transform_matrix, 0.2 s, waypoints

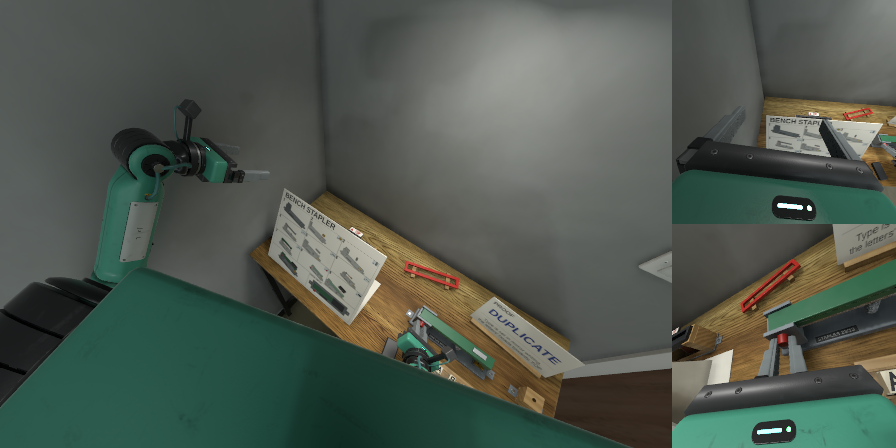R 380 -164 62, 83 -11 -54, -34 -88 -34, 14. L 492 376 474, 77 -29 -57, -41 -91 -9, 110. Base. Camera 123 25 836, 57 19 -80, 32 -95 0
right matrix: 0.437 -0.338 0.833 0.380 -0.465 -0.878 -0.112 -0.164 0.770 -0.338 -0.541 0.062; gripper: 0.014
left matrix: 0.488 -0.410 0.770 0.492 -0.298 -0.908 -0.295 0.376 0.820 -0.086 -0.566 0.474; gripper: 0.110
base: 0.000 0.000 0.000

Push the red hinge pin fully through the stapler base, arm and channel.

right matrix: 0.440 -0.341 0.831 0.380 -0.473 -0.874 -0.108 -0.164 0.763 -0.346 -0.546 0.062; gripper: 0.028
left matrix: 0.487 -0.409 0.772 0.492 -0.292 -0.909 -0.298 0.375 0.823 -0.080 -0.562 0.474
